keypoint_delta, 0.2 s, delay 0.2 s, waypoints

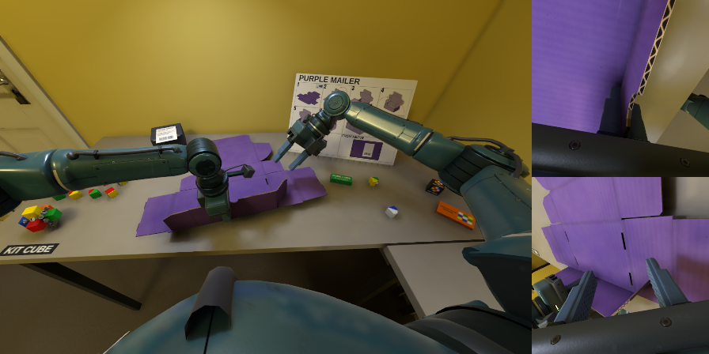R 59 345 429, -62 77 -16, 74 64 20, 60. L -109 419 283, 6 100 2, 23 1 -97, 3. Base. Head -13 43. Camera 444, 0 69 73, 100 0 0

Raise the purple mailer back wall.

R506499554499500505500500503 L492495499512498506514498497 B500500500
